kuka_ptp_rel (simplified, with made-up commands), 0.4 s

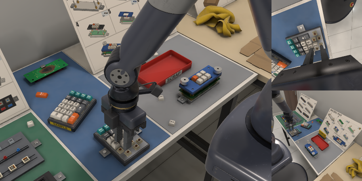R joints -37 42 107 7 29 -52, 353 234 855, -1 6 -100, -99 12 2, 24. Torso joints 539. Base. Camera -10 604 1477, 49 -57 -66, -76 -65 0

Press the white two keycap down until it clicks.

PTP_REL {A1 -1.52, A2 0.11, A3 0.92, A4 -3.75, A5 1.74, A6 4.86}
